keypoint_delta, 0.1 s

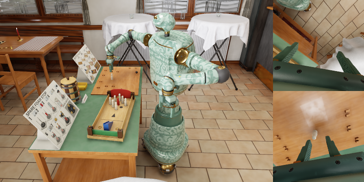R -255 819 1805, -1 100 0, -16 0 -99, 41. L 171 743 1027, 0 100 0, 46 0 -89, 110. Base. Camera 942, -1 51 86, 100 2 0

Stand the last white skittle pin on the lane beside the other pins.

R496517516501501501500501501 L500500500 B500500500
